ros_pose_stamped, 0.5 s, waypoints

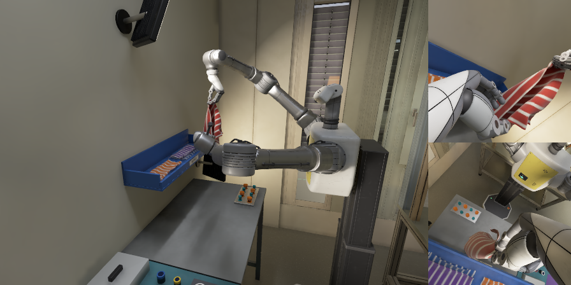R 669 -95 683, 53 -7 -85, -84 12 -53, 0, tips 17 43 135, 24 54 136, 7 53 136, -11 52 132. L 637 16 513, -25 -94 -21, -97 26 0, 30, tips 15 -28 134, 25 -74 135, 7 -74 135, -11 -74 132. Base. Camera 216 1178 831, 31 -91 -28, -95 -32 -1
right_pose: {position: {x: 0.6695, y: -0.0948, z: 0.6826}, orientation: {x: -0.632, y: 0.724, z: -0.208, w: 0.182}}
right_gripper: {position: 0.0000}
right_thumb: {thumb_x: 0.0172, thumb_y: 0.0431, thumb_z: 0.1350}
right_index: {index_x: 0.0239, index_y: 0.0543, index_z: 0.1358}
right_middle: {middle_x: 0.0069, middle_y: 0.0528, middle_z: 0.1362}
right_ring: {ring_x: -0.0115, ring_y: 0.0518, ring_z: 0.1316}
left_pose: {position: {x: 0.6372, y: 0.0164, z: 0.5132}, orientation: {x: 0.474, y: -0.618, z: 0.383, w: 0.498}}
left_gripper: {position: 0.0305}
left_thumb: {thumb_x: 0.0148, thumb_y: -0.0275, thumb_z: 0.1339}
left_index: {index_x: 0.0246, index_y: -0.0741, index_z: 0.1354}
left_middle: {middle_x: 0.0065, middle_y: -0.0743, middle_z: 0.1353}
left_ring: {ring_x: -0.0113, ring_y: -0.0742, ring_z: 0.1315}
base: {forward: 0.0000, left: 0.0000, turn_left: 0.000}

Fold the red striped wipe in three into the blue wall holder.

right_pose: {position: {x: 0.6693, y: -0.0948, z: 0.6827}, orientation: {x: -0.632, y: 0.724, z: -0.208, w: 0.183}}
right_thumb: {thumb_x: 0.0199, thumb_y: 0.0675, thumb_z: 0.1253}
right_index: {index_x: 0.0212, index_y: 0.0395, index_z: 0.1294}
right_middle: {middle_x: 0.0059, middle_y: 0.0439, middle_z: 0.1315}
left_gripper: {position: 0.0306}
left_thumb: {thumb_x: 0.0147, thumb_y: -0.0277, thumb_z: 0.1339}
left_index: {index_x: 0.0246, index_y: -0.0740, index_z: 0.1354}
left_middle: {middle_x: 0.0065, middle_y: -0.0744, middle_z: 0.1354}
left_ring: {ring_x: -0.0113, ring_y: -0.0739, ring_z: 0.1310}
base: {forward: 0.0001, left: 0.0000, turn_left: 0.000}
